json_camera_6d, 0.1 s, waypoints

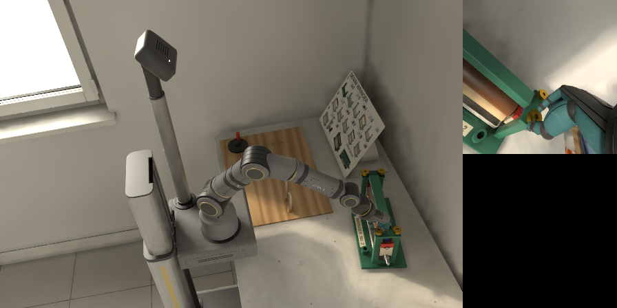R 497 257 1635, 12 73 68, 98 1 -19, 10, tips 13 24 104, 13 55 105, 6 38 53. Base. Camera 2283, -12 -73 -67
{"arm": {"position": [0.497, 0.257, 1.635], "rotation": [0.145, -0.688, 0.711, 0.982, 0.015, -0.186], "gripper": 0.010, "thumb": [0.013, 0.024, 0.104], "index": [0.013, 0.055, 0.105], "middle": [0.006, 0.038, 0.053]}, "base": [0.000, 0.000, 0.000]}

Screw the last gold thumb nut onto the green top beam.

{"arm": {"position": [0.496, 0.257, 1.633], "rotation": [0.159, -0.687, 0.709, 0.980, 0.024, -0.197], "gripper": 0.000, "thumb": [0.020, 0.047, 0.095], "index": [0.017, 0.034, 0.096], "middle": [0.006, 0.038, 0.053]}, "base": [-0.001, 0.000, 0.000]}
